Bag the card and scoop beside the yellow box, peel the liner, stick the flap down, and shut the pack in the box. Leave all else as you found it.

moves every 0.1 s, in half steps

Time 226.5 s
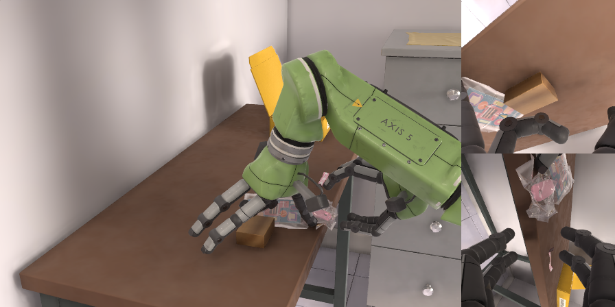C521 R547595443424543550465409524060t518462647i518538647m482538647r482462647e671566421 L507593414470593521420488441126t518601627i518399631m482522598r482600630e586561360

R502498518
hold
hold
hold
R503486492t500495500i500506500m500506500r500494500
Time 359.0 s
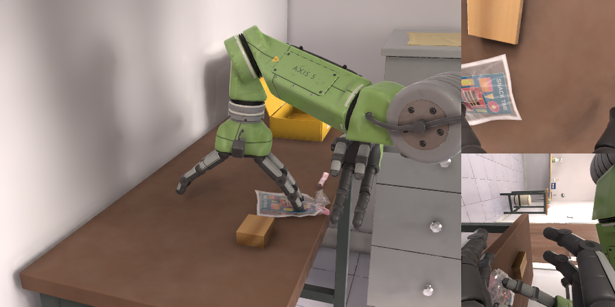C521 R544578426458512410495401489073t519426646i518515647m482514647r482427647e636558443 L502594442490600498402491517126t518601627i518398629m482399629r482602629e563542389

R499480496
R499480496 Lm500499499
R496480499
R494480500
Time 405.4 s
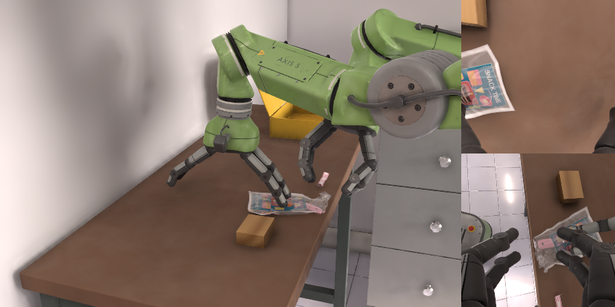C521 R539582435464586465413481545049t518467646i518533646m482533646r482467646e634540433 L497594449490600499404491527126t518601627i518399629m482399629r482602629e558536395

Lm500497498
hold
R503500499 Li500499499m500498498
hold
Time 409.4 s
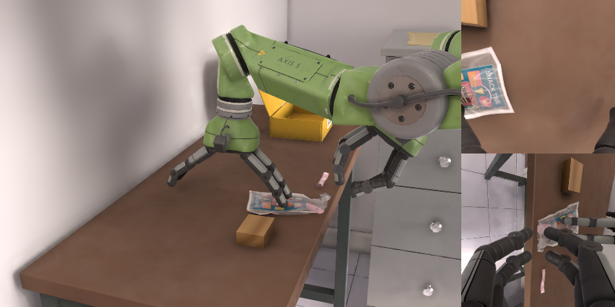C521 R548582434439579506423439521012t518487647i518515647m482516647r482483647e660553423 L497594449490600499404491527126t518601627i518398629m482398628r482602629e558536395

R508510494508500501500t500506500i500494500m500495500r500505500
R506512496507500498500t500506500i500494500m500495500r500505500
R504514495507500498500t500505500i500494500m500495500r500505500
R504516495507500498500i500494500m500495500r500505500
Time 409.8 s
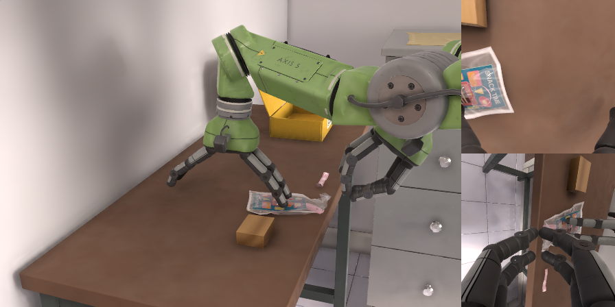C521 R549585433439579510423439518000t518494647i518508647m482511647r482489647e662554422 L497594449490600499404491527126t518601627i518398629m482398628r482602629e558536395

R504514495506500500500m500495500r500506500 Li500498498
R501508496504500499500t500502499i500496499m500495500r500505500
Rt500505498i500493497m500496498r500504498
R502500501 Li500497498
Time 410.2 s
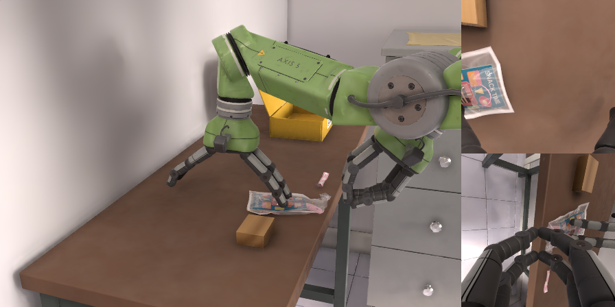C521 R549587433440579512423438516000t519494648i518507648m482507647r482493647e662555422 L497594449490599499404491527126t518601627i518398629m482398628r482602629e558536395

R502500501m500497498r500503498
Ri500492496m500496498r500504498
Rt500505497r500505498 Li500501500
R502500501 Li500502501
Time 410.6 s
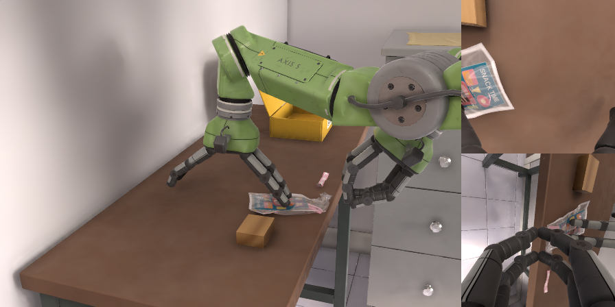C521 R549587433440579512423439516000t519494647i518506647m482506646r482494646e662555422 L497594449490599499404490527126t518601627i518395626m482397628r482602629e558536395

R494504506503500499500i500493497 Li500502501
R485510512506500496500t500504498 Li500501500
R481512512507500492500
R481510510506500489500i500494497
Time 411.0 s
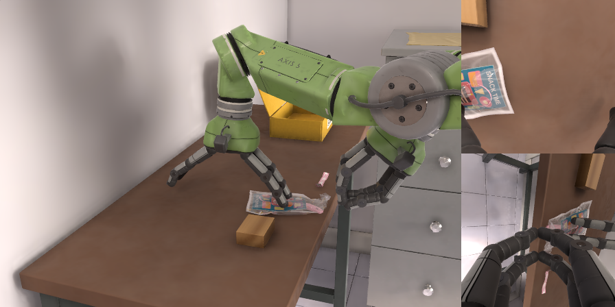C521 R547589435442580515421441514000t518494647i518506647m482506646r482494646e658555422 L497594448490599499404491527126t518601627i518399629m482398628r482602629e558536395

R482504509504500489500
R482500509503502486500t500504498r500504498
R483498507501502485500
R483496505500502483500 Li500498498
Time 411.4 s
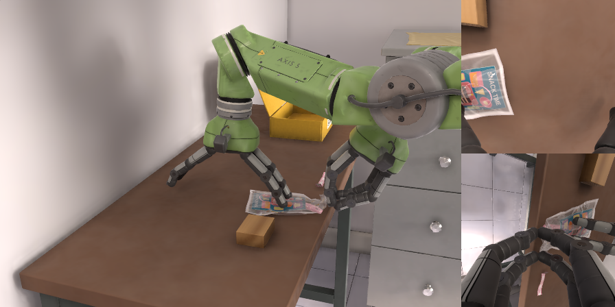C521 R543590437450585517416448513000t518494647i518506647m482506646r482494646e649552422 L497594448490600499404491527126t518601627i518399629m482398628r482602629e558536395

R483496507497502480500t500503498
R483496507493502478500t500515493i500480490m500483491r500517491 Li500497497
R485500505488500479500t500524486i500468479m500470481r500530481
R487500506486500478500t500529482i500462472m500465475r500536475
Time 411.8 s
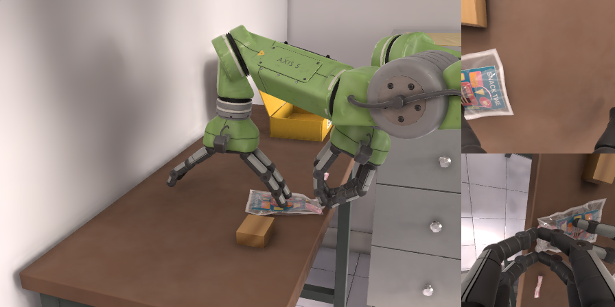C521 R540590438462591514410460516000t518495646i518505647m482505645r482495645e638546424 L497594448490600499404491527126t518601627i518399629m482397628r482602629e558536395

R487502508482500479500r500535475 Li500497497
R489504507479500480500
R492506506481500483500r500534476 Li500496497
R494506504481500487500t500528483i500461472
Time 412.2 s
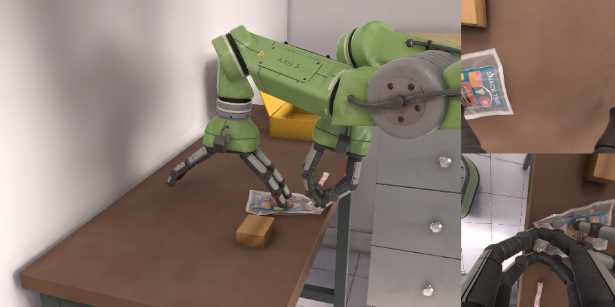C521 R537591439478597500405478520000t519496646i518506646m482505645r482496645e627540428 L497594449490599499404491527126t518601627i518398629m482397628r482602629e558536395

R497508503482500490500 Li500497497
R499506504484498492500
R499504502t500528482
R502502501496500499500 Li500500499
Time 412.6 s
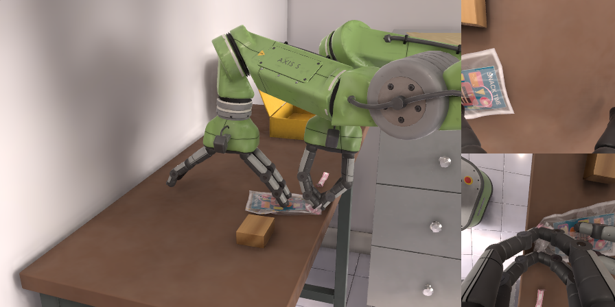C521 R537592440483598490403486521000t519497646i518506647m482505645r482496645e623537431 L497594449490599499404491527126t518601627i518396628m482398628r482602629e558536395

hold
Li500499499
hold
Li500498498
hold
R500502500
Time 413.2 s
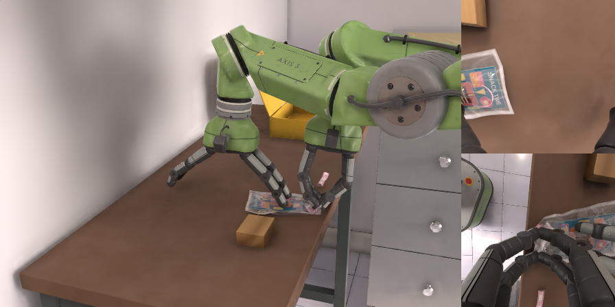C521 R537593440484598489403486522000t519497646i518506647m482505645r482496645e623537431 L497594449490600499404491527126t518601627i518398629m482398628r482602629e558536395

R500504500502500501500
hold
R503506499503500499500
hold
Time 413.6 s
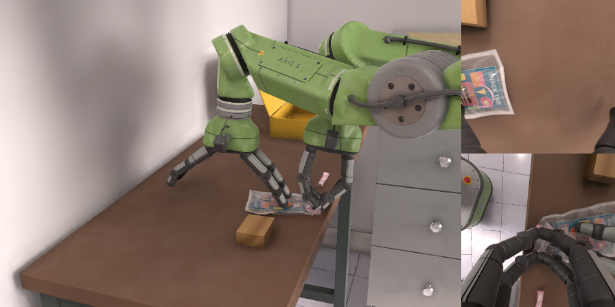C521 R536593440483598491403486522000t519497646i518506647m482505645r482496645e622537431 L497594448490599499404491527126t518601627i518398629m482398628r482602629e558536395

Li500498498
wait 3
R502496501t500524484i500464475m500469479r500531479
R502486501498500499500t500507493i500483489m500487491r500513491
R501478498495502502500t500485499i500510498m500512500r500488500
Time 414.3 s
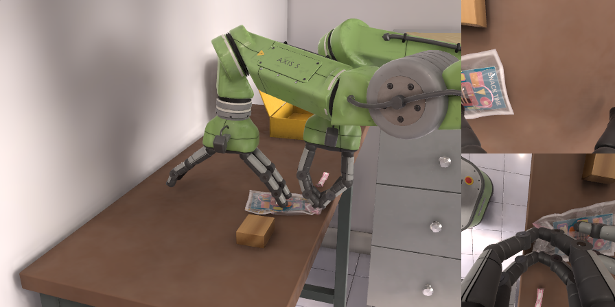C521 R536591440484598490403486522000t518494646i518505646m482506645r482495645e622536431 L497594449490600499404491527126t518601627i518398628m482397628r482602629e558536395

R503476497490506505500t500479500i500522500m500523501r500477501 Li500498498
R506476496484510509500t500479502
R505476493476514513500i500516502r500485502
R503478491474516514500m500506501
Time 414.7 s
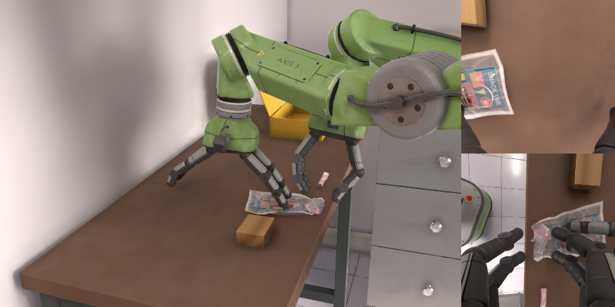C521 R537587438475595479407483532038t518473647i518526646m482527646r482473646e626536432 L497594449490600499404491527126t518601627i518398628m482397628r482602629e558536395

R503480491474516514500e524512511
R505480491474514512500e525514509
R505482493474514512500e523512508
R504486495e515506505
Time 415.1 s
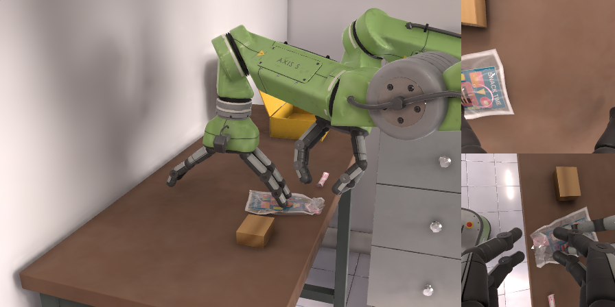C521 R537583436464587466412482545040t518472647i518528647m482528647r482472647e631538434 L497594449490600499404491527126t518601627i518398628m482397628r482602629e558536395

R503496497493504502500e503504503 Lm500500499
Lm500500499
R500500500500500500500 Lm500499500
Lm500498498
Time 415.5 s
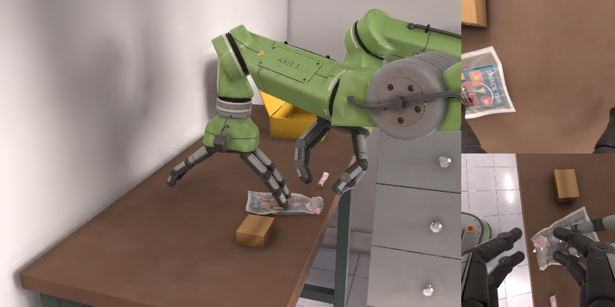C521 R537582436464587465413482545040t518472647i518528647m482528647r482472647e632539434 L497594449490600499404491527126t518601627i518398628m482397628r482602629e558536395

Li500498498m500498499
hold
R503508491
R503518480 Lm500501501
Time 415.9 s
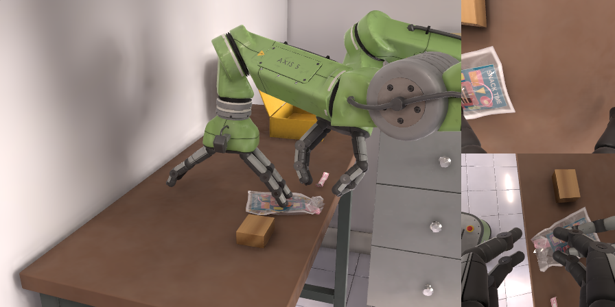C521 R537584435464587465413482545040t518472647i518528647m482528647r482472647e632539434 L497594449490599499404491527126t518601627i518397628m482396628r482602629e558536395

R503524473
R503524473 Lm500502501
R503522480
R503518486 Lm500502501
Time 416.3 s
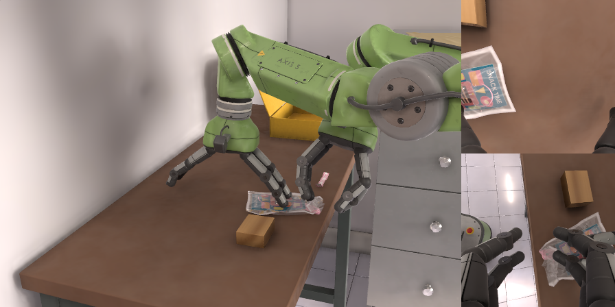C521 R537588430464587465413482545040t518472647i518528647m482528647r482472647e634542432 L497594449490599499404491527126t518601627i518397628m482397628r482602629e558536395

R502514494 Lm500502501
R503510499
R503510499
R503510499 Lm500499499
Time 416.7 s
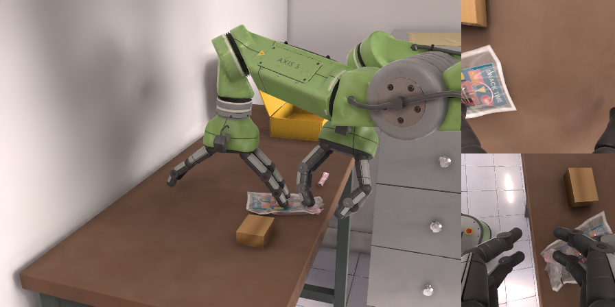C521 R537590430464586465413481545040t518472647i518528647m482528646r482472647e634543431 L497594449490600499404491527126t518601627i518397628m482400630r482602629e558536395

R503508499
Lm500498498
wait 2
R502498501 Lm500497498
R504490501m500500501 Lm500497497
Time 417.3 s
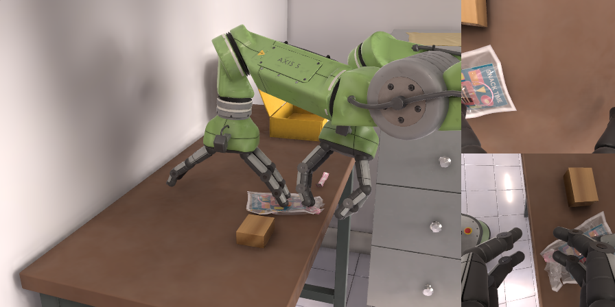C521 R537591430464587466413481545040t518472647i518528647m482528646r482472647e634543431 L497594449490600499404491527126t518601627i518397628m482399629r482602629e558536395

R506488508
R509490516 Li500499499m500498498
R512496519
R512502519
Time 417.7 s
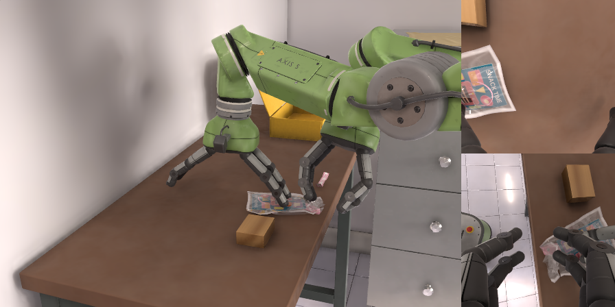C521 R538589433464587465413482545040t518472647i518528647m482528647r482472647e635542432 L497594449490600499404491527126t518601627i518397628m482398629r482602629e558536395

R510506514
R506510506
R503512499
R503512499m500500499
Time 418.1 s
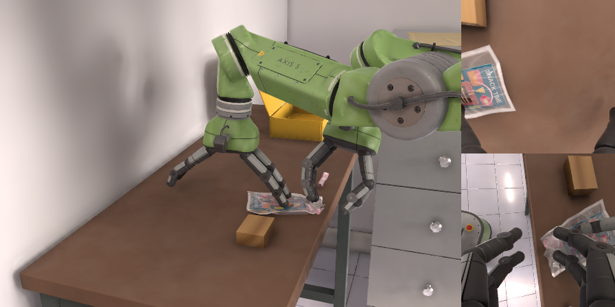C521 R540591434464587465413482545040t518472647i518528647m482528647r482472647e636543433 L497594449490599499404491527126t518601627i518397628m482398629r482602629e558536395

R501510498 Li500500499
R503512499 Li500501500
Rm500499500
R502506501500500500500 Li500499499
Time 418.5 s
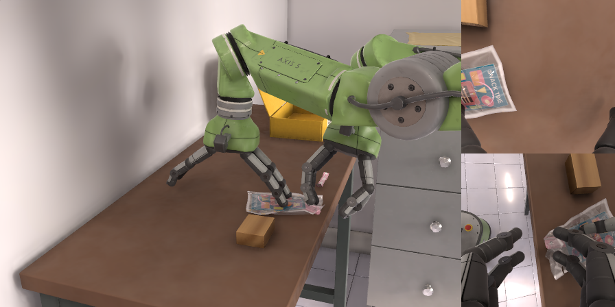C521 R540592434464586465413481545040t518472647i518528647m482528646r482472647e636544433 L497594449490600499404491527126t518601627i518398629m482398629r482602629e558536395

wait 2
Rm500500501
Li500499499
R503502499t500498500i500502500m500502501r500498500
R503490499m500503501
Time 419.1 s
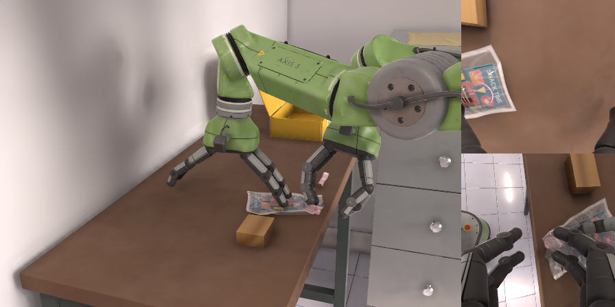C521 R539592434463586465413481545041t518471647i518528647m482528646r482472647e636544433 L497594449490599499404491527126t518601627i518398628m482398628r482602629e558536395

R505478498m500503501r500498500
R509472499508500503500
R513474500516500508500m500501500
R521484501526500511500 Lm500498498
